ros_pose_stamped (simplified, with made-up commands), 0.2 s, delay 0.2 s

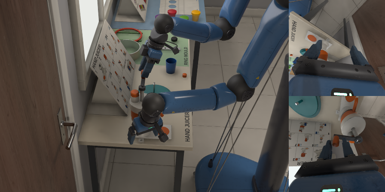R 528 20 1046, 33 9 -94, -25 97 0, 35. L 525 289 943, 15 -30 -94, 89 45 0, 92. Base. Camera 510 1350 1984, 1 -78 -63, -100 -2 1
right_pose: {position: {x: 0.5276, y: 0.0197, z: 1.0463}, orientation: {x: -0.123, y: 0.977, z: 0.022, w: 0.174}}
right_gripper: {position: 0.0350}
left_pose: {position: {x: 0.5252, y: 0.2886, z: 0.9430}, orientation: {x: 0.515, y: 0.840, z: -0.091, w: 0.146}}
left_gripper: {position: 0.0916}
base: {forward: 0.0000, left: 0.0000, turn_left: 0.000}

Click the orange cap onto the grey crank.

right_pose: {position: {x: 0.5279, y: 0.0199, z: 1.0579}, orientation: {x: -0.124, y: 0.977, z: 0.021, w: 0.174}}
right_gripper: {position: 0.0400}
left_pose: {position: {x: 0.5253, y: 0.2886, z: 0.9430}, orientation: {x: 0.515, y: 0.840, z: -0.091, w: 0.146}}
